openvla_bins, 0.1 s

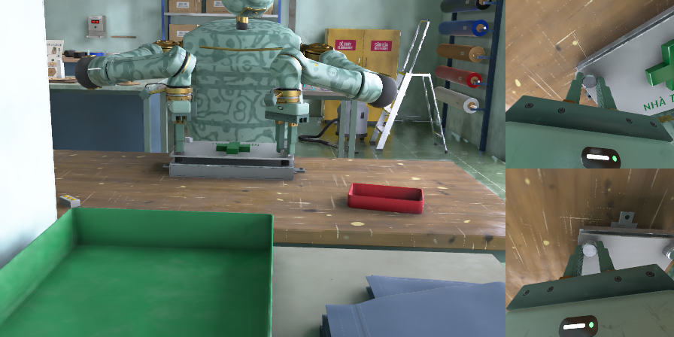R -191 -59 1485, -2 97 24, -24 -24 94, 26. L 84 -51 1475, -2 97 23, -70 -18 70, 26. Base. Camera 377, 2 -97 -24

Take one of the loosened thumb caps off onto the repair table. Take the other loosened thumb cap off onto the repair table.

128 128 128 129 86 118 0 128 128 128 129 86 118 0 128 128 128
